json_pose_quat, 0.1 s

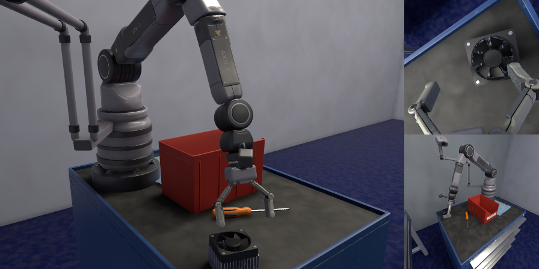R 323 -397 82, 12 -33 -94, -94 -34 0, 88. Camera 256 -968 404, -2 97 -26, 100 2 -1
{"arm": {"position": [0.323, -0.397, 0.082], "rotation": [0.103, 0.806, -0.563, 0.147], "gripper": 0.088}}

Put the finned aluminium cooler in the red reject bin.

{"arm": {"position": [0.302, -0.407, 0.073], "rotation": [0.104, 0.804, -0.567, 0.147]}}
